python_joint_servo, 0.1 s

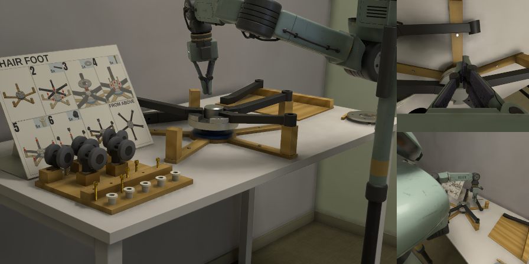R joints -69 109 90 100 64 87 7, 690 126 123, -7 -11 -99, -59 -79 13, 0. Torso joints 600. Base. Camera -555 1611 513, 63 -73 -26, -75 -66 3
arm.servo_j([-1.208, 1.901, 1.571, 1.744, 1.110, 1.523, 0.123])
arm.gripper.move(0.000)
torso.move(0.600)
base.move(0.000, 0.000, 0.000)

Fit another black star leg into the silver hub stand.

arm.servo_j([-1.195, 1.892, 1.572, 1.726, 1.122, 1.536, 0.187])
arm.gripper.move(0.040)
